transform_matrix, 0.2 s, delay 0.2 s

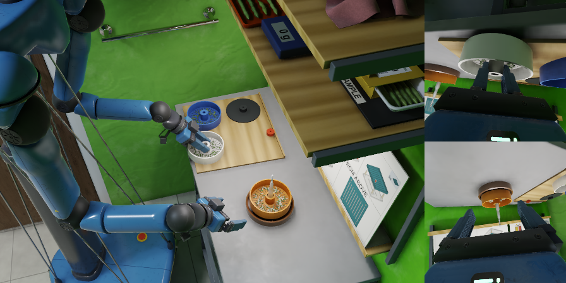R 520 -118 135, 51 55 -66, -73 68 0, 94. L 396 231 39, 67 3 -74, -4 100 0, 30. Base. Camera 599 -849 1258, -11 67 -74, 99 12 -4
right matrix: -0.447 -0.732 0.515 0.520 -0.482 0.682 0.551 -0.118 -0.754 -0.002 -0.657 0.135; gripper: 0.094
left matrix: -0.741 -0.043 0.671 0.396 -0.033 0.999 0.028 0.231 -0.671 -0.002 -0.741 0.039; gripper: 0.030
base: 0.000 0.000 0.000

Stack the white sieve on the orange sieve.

left matrix: -0.741 -0.034 0.670 0.402 -0.026 0.999 0.022 0.225 -0.671 -0.001 -0.742 0.076; gripper: 0.000
